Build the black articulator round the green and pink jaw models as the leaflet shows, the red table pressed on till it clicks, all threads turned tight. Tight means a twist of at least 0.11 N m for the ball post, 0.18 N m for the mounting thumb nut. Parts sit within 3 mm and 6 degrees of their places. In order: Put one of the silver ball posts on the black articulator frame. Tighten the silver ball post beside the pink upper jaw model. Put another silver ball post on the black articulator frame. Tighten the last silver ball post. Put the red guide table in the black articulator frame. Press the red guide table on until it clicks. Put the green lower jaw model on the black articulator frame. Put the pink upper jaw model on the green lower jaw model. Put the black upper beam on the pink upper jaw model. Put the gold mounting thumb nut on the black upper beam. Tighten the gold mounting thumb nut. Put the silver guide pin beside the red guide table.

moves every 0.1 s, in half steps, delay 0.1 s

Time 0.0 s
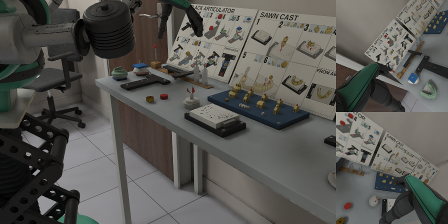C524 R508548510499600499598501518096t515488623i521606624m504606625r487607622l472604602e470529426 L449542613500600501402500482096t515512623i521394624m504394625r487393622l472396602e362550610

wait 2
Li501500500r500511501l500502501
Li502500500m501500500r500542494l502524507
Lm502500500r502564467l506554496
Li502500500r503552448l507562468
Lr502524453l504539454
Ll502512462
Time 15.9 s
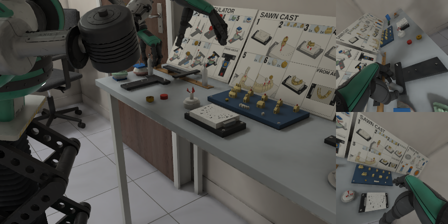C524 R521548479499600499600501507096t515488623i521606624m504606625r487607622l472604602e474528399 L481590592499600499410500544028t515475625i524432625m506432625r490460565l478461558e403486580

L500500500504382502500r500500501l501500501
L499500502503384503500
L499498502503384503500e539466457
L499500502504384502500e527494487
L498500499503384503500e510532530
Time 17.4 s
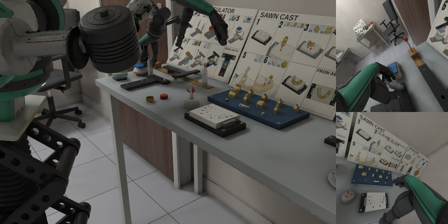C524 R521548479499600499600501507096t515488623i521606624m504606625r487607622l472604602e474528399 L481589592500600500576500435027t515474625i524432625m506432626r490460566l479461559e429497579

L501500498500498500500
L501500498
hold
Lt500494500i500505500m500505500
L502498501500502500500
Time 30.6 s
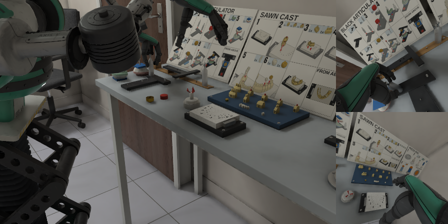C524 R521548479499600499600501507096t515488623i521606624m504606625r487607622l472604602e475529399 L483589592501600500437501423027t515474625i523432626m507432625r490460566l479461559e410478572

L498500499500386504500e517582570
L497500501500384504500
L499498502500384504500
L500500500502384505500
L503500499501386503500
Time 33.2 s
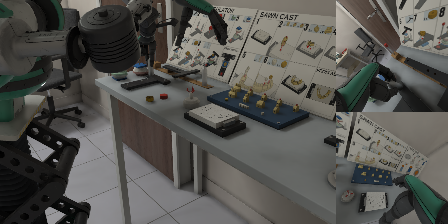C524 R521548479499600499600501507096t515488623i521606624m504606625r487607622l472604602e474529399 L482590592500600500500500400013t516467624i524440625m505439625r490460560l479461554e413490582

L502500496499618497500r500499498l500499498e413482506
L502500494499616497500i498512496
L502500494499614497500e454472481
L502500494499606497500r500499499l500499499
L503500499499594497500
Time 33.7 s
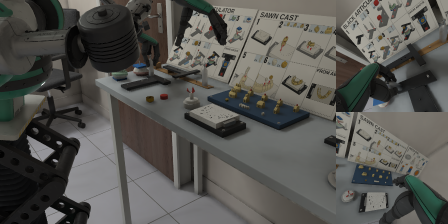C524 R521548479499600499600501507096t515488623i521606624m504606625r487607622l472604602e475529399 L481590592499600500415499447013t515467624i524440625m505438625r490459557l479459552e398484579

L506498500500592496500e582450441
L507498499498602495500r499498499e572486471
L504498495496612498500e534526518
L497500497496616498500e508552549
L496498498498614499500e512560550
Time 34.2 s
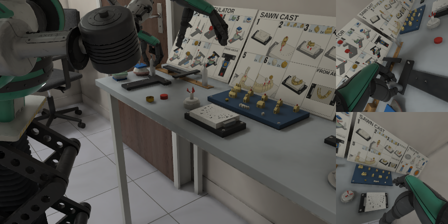C524 R521549479499600499600501507096t515488623i521606624m504606625r487607622l472604602e474528399 L483590592500600501406500534013t515467624i524440625m505438625r490457556l478458551e411483576

L494498498498604499500
L496498498500588500500
L496498498498570499500
L496498498498560499500
L496498498498554499500
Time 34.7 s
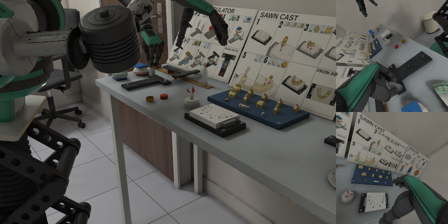C524 R521548479499600499600501507096t515488623i521606624m504606625r487607622l472604602e475529399 L482590592500600501458500591013t515467624i524440625m505438625r490457556l478458551e418494582

L496498498498554499500
L499498497500554500500e539520494
L499498497500554500500
L499498497500554500500
L498498499498554499500
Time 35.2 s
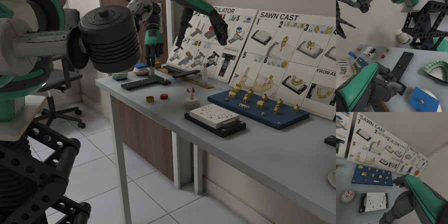C524 R521548479499600499600501507096t515488623i521606624m504606625r487607622l472604602e475529399 L482590592500600500505500600013t515467624i524440625m505438625r490457556l478458551e427500582

L496498498498554499500
L496498498500554500500
L497498497500554500500t499475489e525512491
L499498497500554500500
L498498499500554500500
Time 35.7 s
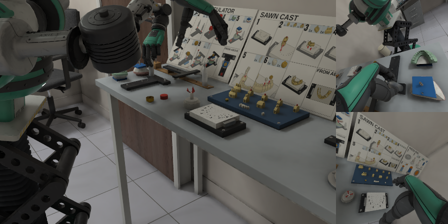C524 R521548479499600499600501507096t515488623i521606624m504606625r487607622l472604602e474528399 L482590592500600500550500586012t519467624i524440625m505440625r490457556l478458551e434503579

L498498499500548500500t495475490i498514495e512506492
L498498499500528500500
hold
Lt492475490
hold
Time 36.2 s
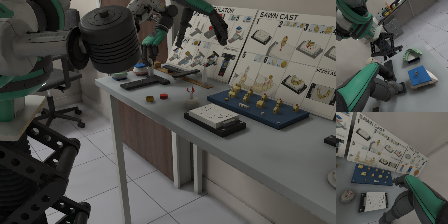C524 R521548479499600499600501507096t515488623i521606624m504606625r487607622l472604602e475529399 L482590592500600500571500571011t520466624i524440625m505440625r490457556l478458551e436505578

Lt493479492i497511496m501509496
Lt497491497i499505498m501504498
L497496497500498500500t501500500i500499500m500499500
L497496497500492500500t500501500i501499500
L498496499500486500500t500501500i500498500m500498500
L500498500500472500500t500501499i500497500m500498500
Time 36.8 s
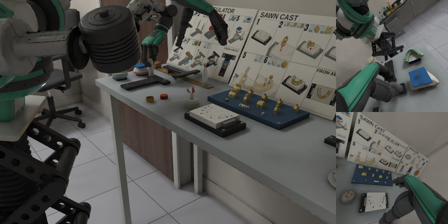C524 R521548479499600499600501507096t515488623i521606624m504606625r487607622l472604602e475529399 L482590591499600500567501574016t520470625i525439625m505439625r490457556l478458551e435504579

L500498500500454500500t500503499i500495500m500495500
L501500498502426501500t497509499i500490500m500490500r500501502l501502503
L499498497502404501500t496509500m501492500r500502506l500502505
L499498497500390500500t496506500i499495500r500501504l500501504
L502498496500386500500r500503504l500500502e416466520
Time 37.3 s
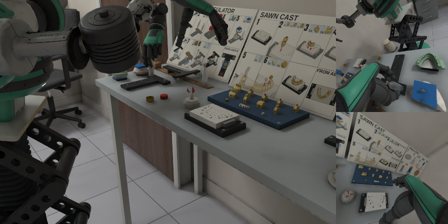C524 R521548479499600499600501507096t515488623i521606624m504606625r487607622l472604602e475529399 L482590591500600500506500600035t517479624i524428625m506429625r490459560l478460555e423502585

L502498496500386500500t498500500r500502504l501500502
L502496496502386501500
L502498496502386501500e440442478
L501498498502386501500r500499502l500500502
L500498500501386503500
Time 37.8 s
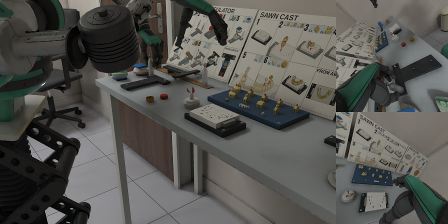C524 R521549479499600499600501507096t515488623i521606624m504606625r487607622l472604602e475529399 L482589591500600500419500559035t515479624i523428625m506429625r490461564l479460557e406489582

L497498501501386503500l500500502
L497498501502386501500
L497498501504386502500
L499498502504386502500e529462456
L499498502503390503500e529482475
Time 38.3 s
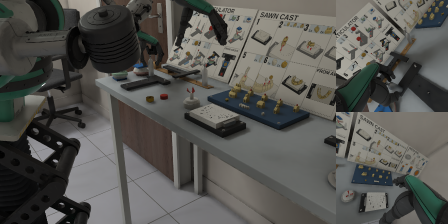C524 R521548479499600499600501507096t515488623i521606624m504606625r487607622l472604602e475529399 L482589592501600499407500463035t515479624i523428625m506429625r490460566l478460559e406477572

L498490499503422503500e512494492
L497480497501464503500e497492492
L503458499502490501500e484482481
L508440497500494500500e472480480
L526436485500494500500e474494496
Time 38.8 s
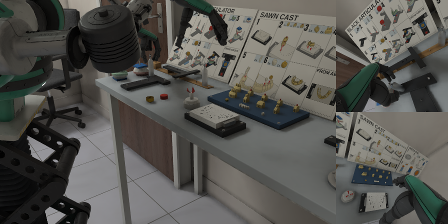C524 R521548479499600499600501507096t515488623i521606624m504606625r487607622l472604602e474529399 L482581591501600500427500431035t515479624i523428625m506429625r490460566l478460559e404474568

L548448472501492503500e491514518
L575472455501492503500e525542545
L599492443499492502500e556566559
L612502436500492500500e582578553
L614506436501490498500e604566521
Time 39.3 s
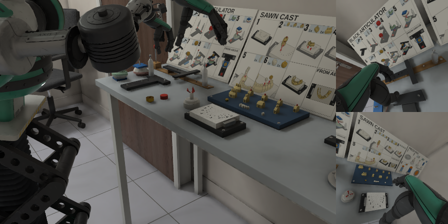C524 R521548479499600499600501507096t515488623i521606624m504606625r487607622l472604602e474529399 L502574579499600500433499426035t515479624i523428625m506429625r490460566l478460559e412485578

L615506434501490498500e612556496
L617506431501490498500e614556479
L606510435501490498500e603560475
L593512445502492496500e587556471
L570510461500494496500e562544475
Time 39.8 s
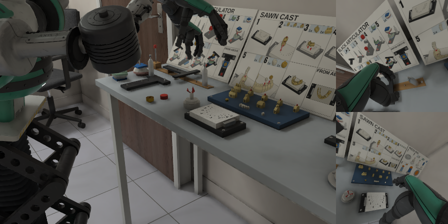C524 R521548479499600499600501507096t515488623i521606624m504606625r487607622l472604602e474528399 L529577563499600500440500420035t515479624i523428625m506429625r490460566l478460559e439499573

L542510476e537528483
L518506488e518516492
L506500496501500498500
L501500498
hold
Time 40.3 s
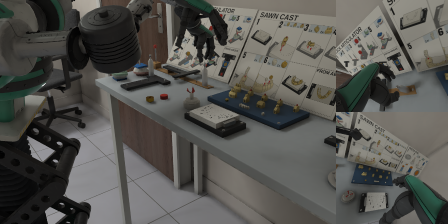C524 R521548479499600499600501507096t515488623i521606624m504606625r487607622l472604602e475529399 L534578559500600500441500419035t515479624i523428625m506429625r490460566l478460559e444503570

hold
L499512497
L500526496
L500550496
L499562497
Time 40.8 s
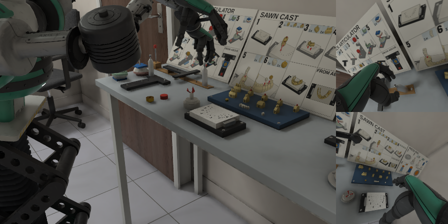C524 R521548479499600499600501507096t515488623i521606624m504606625r487607622l472604602e475529399 L535584558500600500441500420035t515479624i523428625m506429625r490460566l478460559e445505570

L498558499
L498538499
L498516499
hold
hold
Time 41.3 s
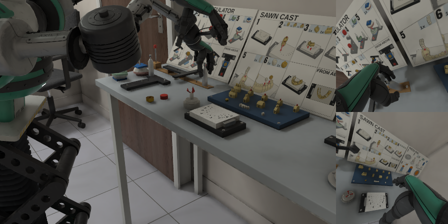C524 R521548479499600499600501507096t515488623i521606624m504606625r487607622l472604602e475529399 L534592558500600500441500420035t515479624i523428625m506429625r490460566l478460559e447508569

L500500500
hold
Lt500496500i500505500m500504500
L500498500
Lt500496500i500505500m500504500
Lt500497500i500505500m500504500
Lt500497500i500505500m501504500
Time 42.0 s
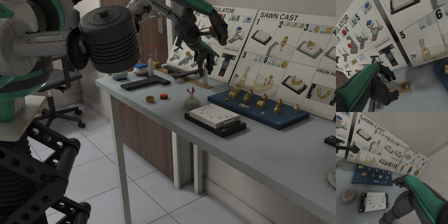C524 R521548479499600499600501507096t515488623i521606624m504606625r487607622l472604602e475529399 L534593558500600500441500420026t515475624i523434625m506433625r490460566l478460559e448508569

Lt500497500i500505500m501504500
Lt500497500i500505500m500504500
Lt500497500i500505500m500505500
Lt500496500i500503500m500505500
Lt500501500i500500499m500502500
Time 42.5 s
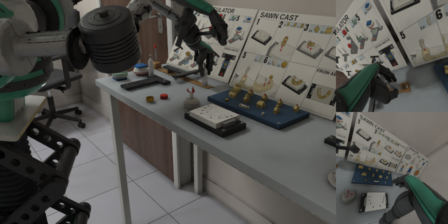C524 R521548479499600499600501507096t515488623i521606624m504606625r487607622l472604602e475529399 L535592558500600500441500420017t515472624i524440626m506439625r490460566l478460559e447508569

Lt500494499i499504499m500502499
Lt501487497i499507498m499504498r500500497l501500498
hold
Lt501487497i499507498m500506498r500500497l501499497
L498494499500498500500i499508498r500500497
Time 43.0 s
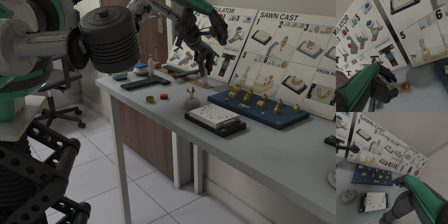C524 R521548479499600499600501507096t515488623i521606624m504606625r487607622l472604602e475529399 L535592558500600500441500420015t515470624i524441626m506440625r490460563l479460557e447508569

L498484499l501500498
L490464503500490500500t501487496i498508497m499506497r500500497l500500498
L476440505500476500500m499507497l500500498
L457424511500456500500t502485496i498508497r500499497l500500498e477472508
L435420517499436502500t503483495i498509497m500507497r500499497l500499498e477482514
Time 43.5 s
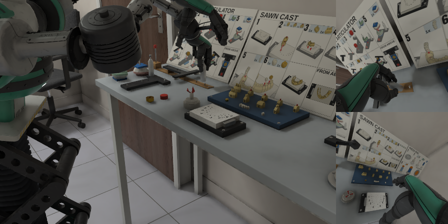C524 R521548479499600499600501507096t515488623i521606624m504606625r487607622l472604602e475529399 L531584559501600500450500413014t514470624i524442626m506440625r490460560l479460554e444504570

L420434522501420503500t503482495m500508497l500499498e480488513
L412454525501410503500i498510497r500499498l500499498
L409486523501406503500
L407516523500406504500r500499499
L413540523500412504500
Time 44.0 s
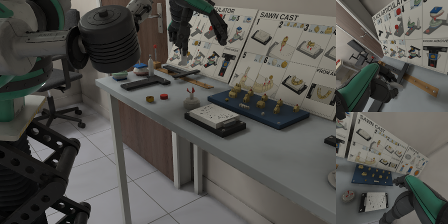C524 R521548479499600499600501507096t515488623i521606624m504606625r487607622l472604602e474529399 L511573565501600500520500402014t515470624i524441626m506440626r490459557l478459551e440502573

L425552521501424503500
L445548514501444503500i498510496r499498499
L465536507501466503500
L483520504499484502500
hold
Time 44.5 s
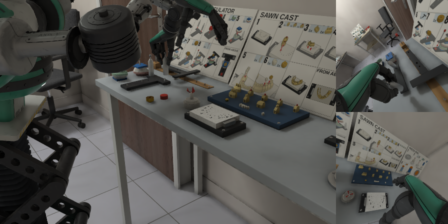C524 R521548479499600499600501507096t515488623i521606624m504606625r487607622l472604602e474529399 L496584569500600501565500424014t515470624i524442626m506440626r490457556l478458551e439507577

hold
hold
L498502499
L497506501499500497500
L497508503
L498508504
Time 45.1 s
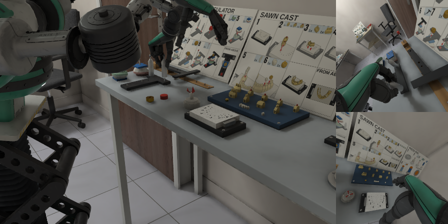C524 R521548479499600499600501507096t515488623i521606624m504606625r487607622l472604602e474529399 L496586569501600500566499425014t515470624i524442626m506440626r490457556l478458551e439507577

L499510502
L500510500
L500510500
L500506500
L498506499
